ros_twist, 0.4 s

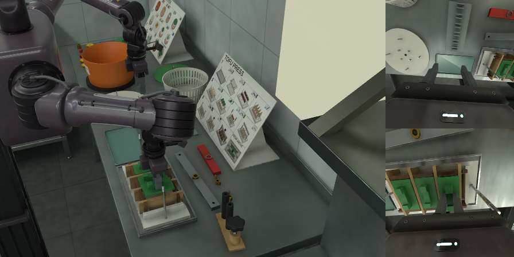R 346 -123 109, 0 0 -100, -1 -100 0, 15. L 410 282 231, 0 0 -100, -1 -100 0, 56. Base. Camera 124 -1076 1008, 28 77 -58, 94 -35 -2

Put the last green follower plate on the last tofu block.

right_twist: {linear: {x: -0.001, y: 0.002, z: -0.007}, angular: {x: 0.00, y: 0.00, z: 0.00}}
right_gripper: {position: 0.007}
left_twist: {linear: {x: 0.000, y: 0.000, z: 0.000}, angular: {x: 0.00, y: 0.00, z: 0.00}}
left_gripper: {position: 0.056}
cmd_vel: {linear: {x: 0.000, y: 0.000}, angular: {z: 0.000}}
